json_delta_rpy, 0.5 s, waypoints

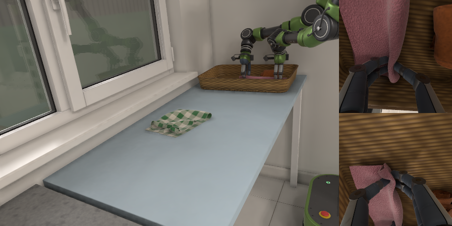R 612 -200 818, 0 0 -100, -1 -100 0, 1, tips 0 -19 143, 12 -2 145, -12 0 145. L 425 -199 818, 0 0 -100, -1 -100 0, 7, tips 0 2 144, 12 -22 146, -12 -22 146. Base. Camera 147 1319 1231, 52 -78 -35, -85 -52 -12

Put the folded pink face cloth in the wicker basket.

{"right": {"position": {"x": 0.1, "y": -0.3, "z": -0.8}, "rotation": {"roll": -0.1, "pitch": -0.1, "yaw": -0.1}, "grip": 0.00, "thumb": {"thumb_x": 0.0, "thumb_y": 13.8, "thumb_z": -5.2}, "index": {"index_x": 0.0, "index_y": -11.6, "index_z": -6.8}, "middle": {"middle_x": 0.0, "middle_y": -11.4, "middle_z": -6.8}}, "left": {"position": {"x": -0.1, "y": -0.1, "z": -1.5}, "rotation": {"roll": -0.2, "pitch": -0.1, "yaw": 0.0}, "grip": 0.00, "thumb": {"thumb_x": 0.0, "thumb_y": -16.6, "thumb_z": -9.2}, "index": {"index_x": 0.0, "index_y": 13.4, "index_z": -4.2}, "middle": {"middle_x": 0.0, "middle_y": 13.3, "middle_z": -3.8}}}
